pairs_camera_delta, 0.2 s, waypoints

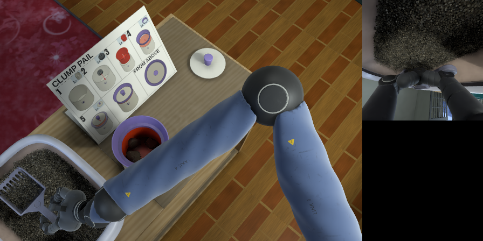R -394 270 1029, -72 15 68, -10 94 -31, 0, tips 0 -3 166, 15 -27 118, -15 32 178. Base. Camera 1173, 0 -40 -92

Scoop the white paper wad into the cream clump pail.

position x=+21 y=+5 z=-23 rotation rx=-1.1 ry=+1.4 rz=-0.6 thumb thumb_x=+0 thumb_y=+6 thumb_z=-4 index index_x=+0 index_y=+4 index_z=+2 middle middle_x=+0 middle_y=-16 middle_z=-5 | base forward=+0 left=+0 turn_left=+0.0
